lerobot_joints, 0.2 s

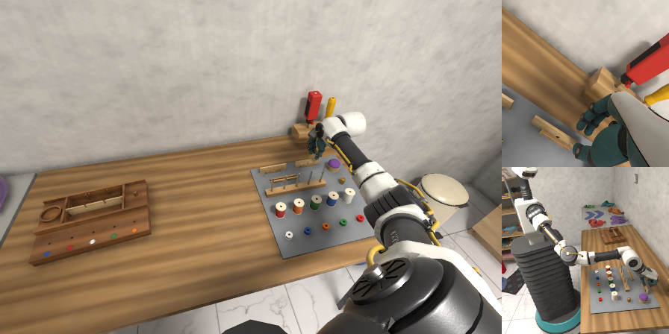R joints 21 54 64 49 -56 1, 468 -666 862, 0 0 -100, 93 -37 0, 17, tips 15 31 125, 23 62 125, 6 63 125, -10 40 66, -21 39 60. Torso joints 348. Base. Head -37 43. Camera 75 -56 1452, 56 -44 -70, -60 -80 2
{"j1.pos": 21.2, "j2.pos": 53.9, "j3.pos": 63.7, "j4.pos": 49.0, "j5.pos": -55.6, "j6.pos": 1.1, "grip.pos": 17, "thumb_x.pos": 14.6, "thumb_y.pos": 30.9, "thumb_z.pos": 124.9, "index_x.pos": 23.5, "index_y.pos": 62.5, "index_z.pos": 125.4, "middle_x.pos": 6.4, "middle_y.pos": 62.9, "middle_z.pos": 125.3, "ring_x.pos": -9.8, "ring_y.pos": 40.3, "ring_z.pos": 65.8, "little_x.pos": -21.2, "little_y.pos": 38.9, "little_z.pos": 59.6, "t1.pos": 348.0, "forward.pos": 0.0, "left.pos": 0.0, "turn_left.pos": 0.0, "pan.pos": -36.8, "tilt.pos": 42.6}

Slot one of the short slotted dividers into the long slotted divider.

{"j1.pos": 21.4, "j2.pos": 53.1, "j3.pos": 62.6, "j4.pos": 48.5, "j5.pos": -54.8, "j6.pos": 0.4, "grip.pos": 18, "thumb_x.pos": 14.6, "thumb_y.pos": 30.2, "thumb_z.pos": 124.9, "index_x.pos": 23.5, "index_y.pos": 62.5, "index_z.pos": 125.4, "middle_x.pos": 6.1, "middle_y.pos": 63.8, "middle_z.pos": 125.5, "ring_x.pos": -9.8, "ring_y.pos": 40.4, "ring_z.pos": 65.3, "little_x.pos": -21.0, "little_y.pos": 38.9, "little_z.pos": 59.7, "t1.pos": 348.0, "forward.pos": -0.1, "left.pos": 0.0, "turn_left.pos": 0.0, "pan.pos": -36.7, "tilt.pos": 42.6}
